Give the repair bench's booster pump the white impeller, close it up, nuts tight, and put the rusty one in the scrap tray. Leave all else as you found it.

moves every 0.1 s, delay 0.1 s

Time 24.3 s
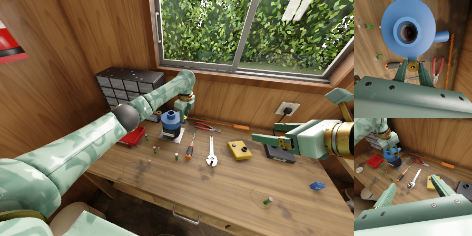C542 R567569312466562571590500544091e634559226 L509608372500600500542500591029e458563321 E517541

L500499499499437500500
L500499499499438500500
L500499499499438500500
L500499499499437500500
L500499499499437500500
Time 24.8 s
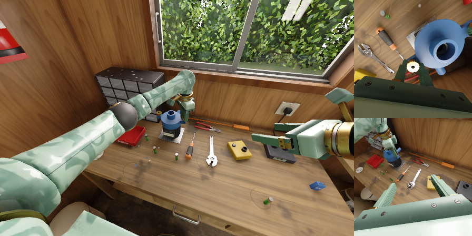C542 R567569312466562571590500544091e634559226 L509608372500600501437500577029e457561322 E517541

L500499499499437500500
L500499499499437500500
L500499499500438500500
L500499499500438500500
L500499499500438500500
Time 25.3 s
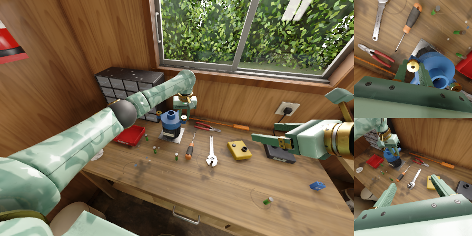C542 R567569312466562571590500544091e634559226 L509608372500600500403500476029e456559322 E517541

L500499499500438500500
L500499499500442500500
L500500499500462500500
L500500499500485500500
hold
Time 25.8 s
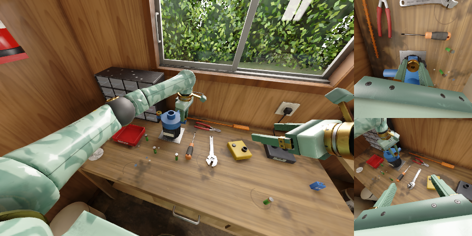C542 R567569312466562571590500544091e634559226 L509608372500600501457501410029e456557323 E517541

hold
L500500499499504500510
L500500499499511500500
L500499500500530500500
L499499500501549500500
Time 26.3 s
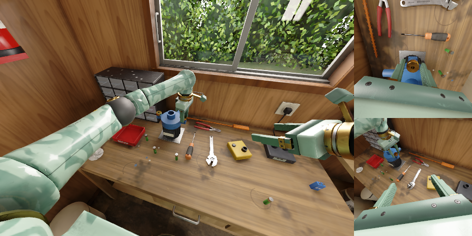C542 R567569312466562571590500544091e634559226 L509608372500600500448500415039e456558323 E517541

L499499500501560500500
L499500500500562500500
L500500499500563500500
L500500499500562500500
L500499500500562500500
